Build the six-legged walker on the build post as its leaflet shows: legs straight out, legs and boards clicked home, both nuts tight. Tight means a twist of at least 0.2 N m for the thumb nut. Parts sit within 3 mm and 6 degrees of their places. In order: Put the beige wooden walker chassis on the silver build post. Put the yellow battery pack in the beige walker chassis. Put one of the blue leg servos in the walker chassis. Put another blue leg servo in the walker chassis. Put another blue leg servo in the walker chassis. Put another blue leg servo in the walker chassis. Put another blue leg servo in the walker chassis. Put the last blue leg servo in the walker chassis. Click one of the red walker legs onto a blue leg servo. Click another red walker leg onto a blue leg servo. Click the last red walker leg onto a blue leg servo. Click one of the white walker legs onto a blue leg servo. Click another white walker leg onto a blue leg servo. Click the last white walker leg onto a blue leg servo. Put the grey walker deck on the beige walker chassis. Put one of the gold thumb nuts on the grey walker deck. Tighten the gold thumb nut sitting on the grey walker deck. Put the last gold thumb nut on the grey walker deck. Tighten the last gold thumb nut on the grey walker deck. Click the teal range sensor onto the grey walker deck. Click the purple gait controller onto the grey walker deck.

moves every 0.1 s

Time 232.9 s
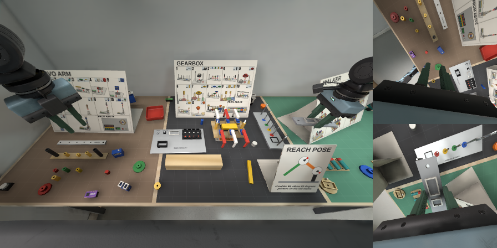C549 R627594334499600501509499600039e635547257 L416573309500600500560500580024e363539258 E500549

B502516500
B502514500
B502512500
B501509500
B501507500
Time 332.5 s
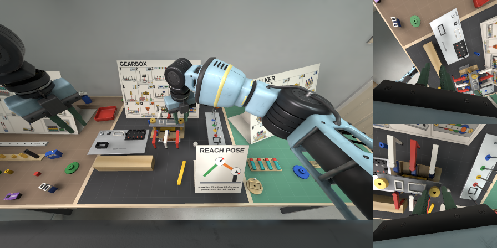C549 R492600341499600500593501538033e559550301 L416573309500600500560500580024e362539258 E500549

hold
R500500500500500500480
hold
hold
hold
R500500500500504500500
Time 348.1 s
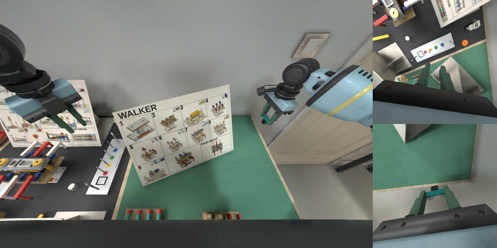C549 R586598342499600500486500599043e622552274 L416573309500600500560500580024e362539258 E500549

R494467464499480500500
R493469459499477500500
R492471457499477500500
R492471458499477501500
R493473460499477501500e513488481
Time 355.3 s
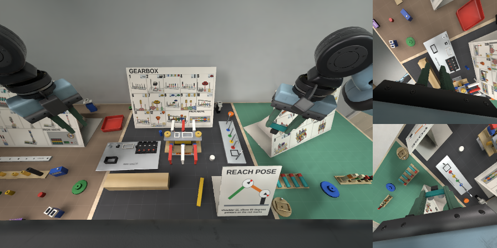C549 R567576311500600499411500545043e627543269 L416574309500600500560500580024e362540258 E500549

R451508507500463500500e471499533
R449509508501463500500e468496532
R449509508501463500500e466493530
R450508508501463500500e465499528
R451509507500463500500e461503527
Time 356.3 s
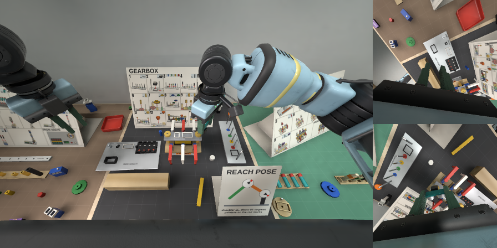C549 R512586320500600500444500417043e585543298 L416574309500600500560500580024e362540258 E500549

R451509507501463501500
R456510507501467501500
R463511506501472500500e466500503
R475510504501481500500
R487507502501490501500
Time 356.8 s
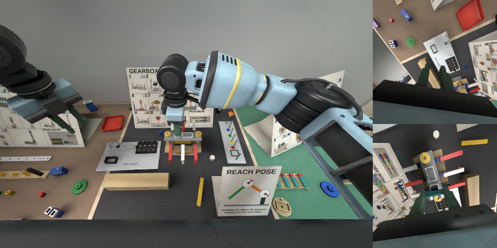C549 R490592323499600500497500400043e564545301 L416574309500600500560500580024e363540258 E500549

R496505501500496501500
hold
R500500500500500500500
hold
hold
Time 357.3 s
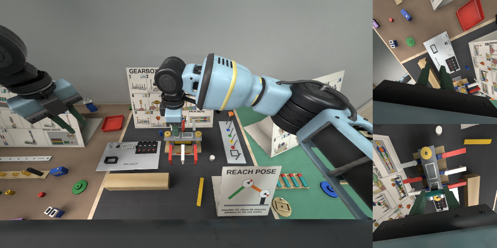C549 R489593323499600501501501400043e563546301 L416574309500600500560500580024e362540258 E500549

R500502500
R500505500
R500508500500501499500
R500509500
R500509500
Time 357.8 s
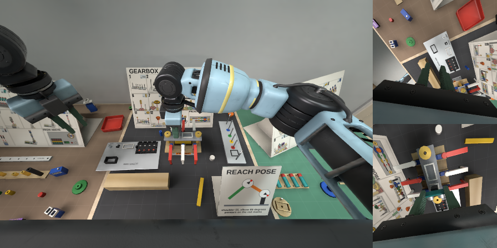C549 R489596323500600501500501400043e563547301 L416574309500600500560500580024e362540258 E500549

R500508500
R500508500
R500506500
R500505500
hold
R500501500
R500498500
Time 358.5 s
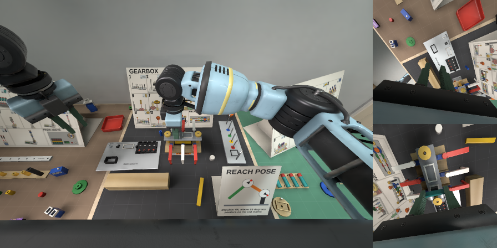C549 R489598323499600500500500400043e563548301 L416574309500600500560500580024e362540258 E500549

R500497500
hold
hold
hold
R500496500
R500493500
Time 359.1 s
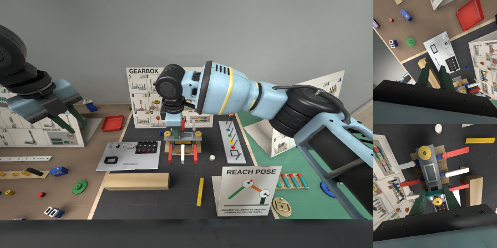C549 R489597323499600500500500400043e563548301 L416574309500600500560500580024e362540258 E500549

R500491500
R500490500
R500491500
R500492500
hold
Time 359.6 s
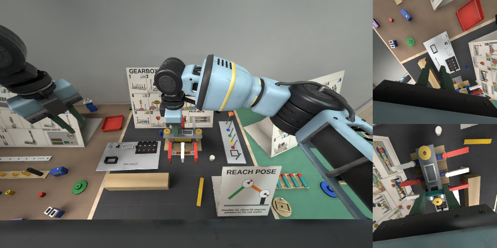C549 R489593323499600500500500400043e563546301 L416574309500600500560500580024e362540258 E500549

hold
R500499500
hold
hold
R500501499
R500504499
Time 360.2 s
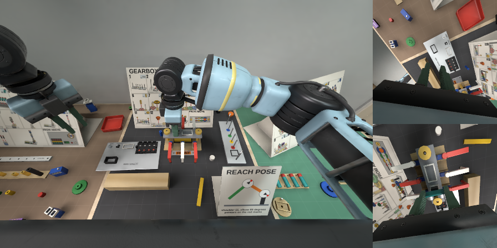C549 R489593323499600501500501400043e563546301 L416574309500600500560500580024e362540258 E500549

R500507500
R500508500
R500507499
R500505499
R500503500
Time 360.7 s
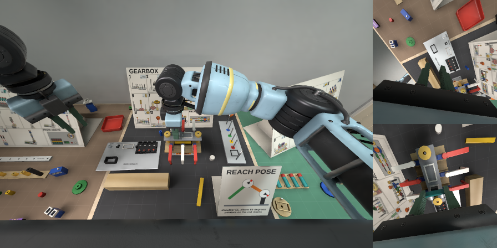C549 R489598323499600501500501400043e563549301 L416574309500600500560500580024e362540258 E500549

R500502500
hold
hold
R500503500500500500514
R500503500500500500509
hold
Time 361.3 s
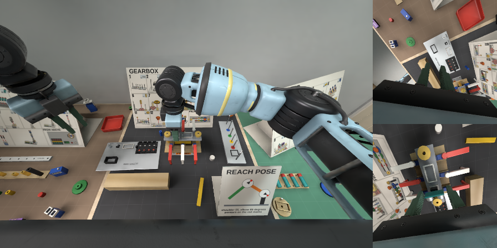C549 R489598323500600500500500400056e562549301 L416574309500600500560500580024e362540258 E500549

hold
R501498500
R500494500
R503488500
R508481499e508487501
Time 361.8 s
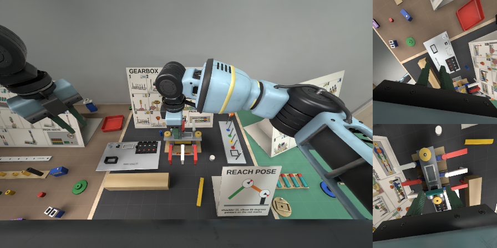C549 R490595323500600500500500400052e563548301 L416574309500600500560500580024e362540258 E500549

R519479497
R531481495
R541485494
R547489493
R549492492499500500500
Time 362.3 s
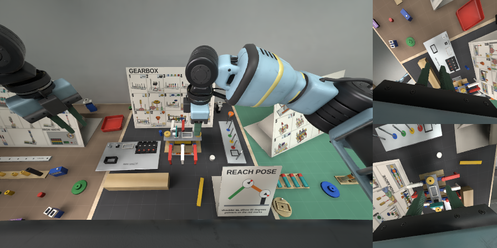C549 R510585320499600501500501400052e581543299 L416574309500600500560500580024e362540258 E500549

R550492492e546496485
R550492493e546494482
R550492493
R550492492
R550491492
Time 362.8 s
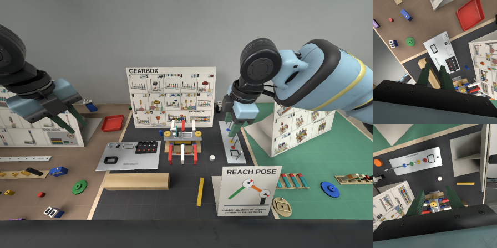C549 R538581315499600501500501400052e606542288 L416574309500600500560500580024e362540258 E500549

R550492493
R549492493499500499500
R550491493
R550491492e533495465
R548492492e529495465
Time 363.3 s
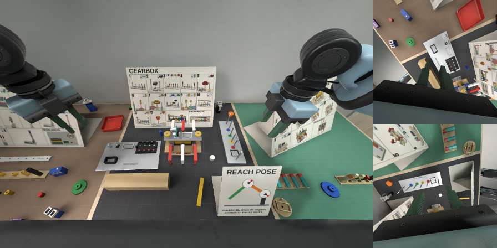C549 R565576311499600500500500400052e626541271 L416574309500600500560500580024e362540258 E500549

R546492493e523497468
R538493495e518498473
R527496496
R515498498
hold
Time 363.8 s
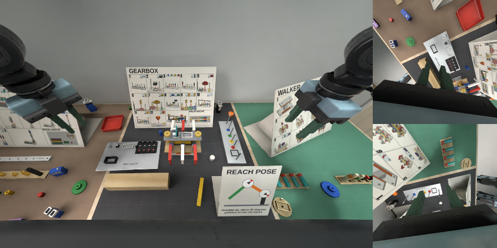C549 R581574309500600500500500400052e634540258 L416574309500600500560500580024e362540258 E500549

R501500500
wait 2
B499501500
B497504500
B495509500
B492514501
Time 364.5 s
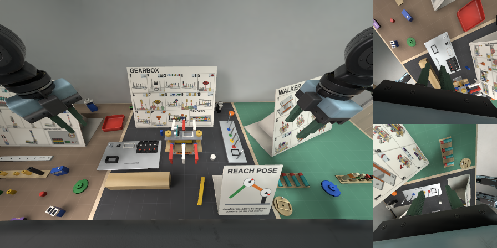C549 R580574309500600500500500400052e634540258 L416574309500600500560500580024e362539258 E500549

B489519501
B486523501
B484527500
B482530501
R499499500 B480532501
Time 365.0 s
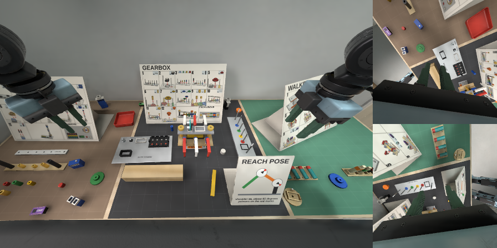C549 R580574309500600500500500400052e634540258 L416574309500600500560500580024e362540258 E500549

B479534501
B479535501
B478536501
B478536501
B479536501
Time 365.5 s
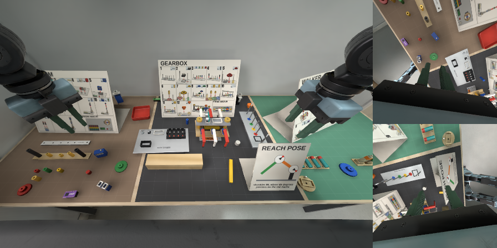C549 R581574309500600500500500400052e635540258 L416574309500600500560500580024e362540258 E500549

B479535501
B480533501
B482530501
B484527501
B485523501
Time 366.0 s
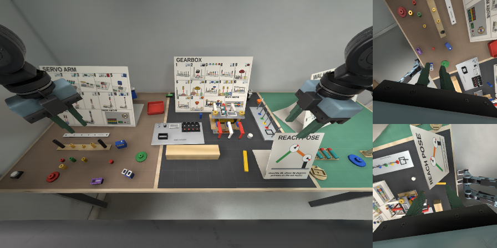C549 R581573309500600500500500400052e635540258 L416574309500600500560500580024e363540258 E500549

B488520501
B491516500
B493511500
B496506500
hold
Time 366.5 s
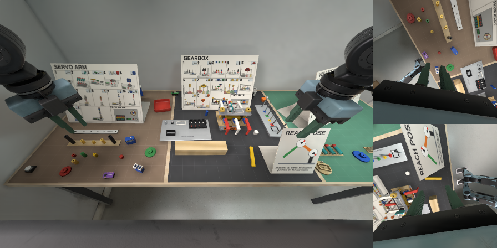C549 R581573309500600500500500400052e635540258 L416574309500600500560500580024e363540258 E500549

hold
hold
hold
hold
L501506495500496500508
